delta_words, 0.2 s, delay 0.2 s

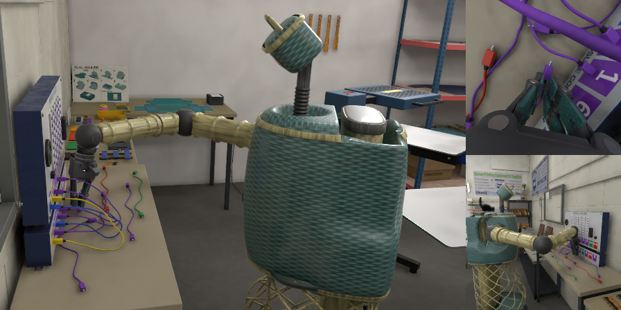R -498 653 1470, -15 98 -16, -84 -21 -49, 12. Base. Camera 694, 2 30 95, 100 -5 0

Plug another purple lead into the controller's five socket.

R up 92 away 1 tipaway 0 close 12
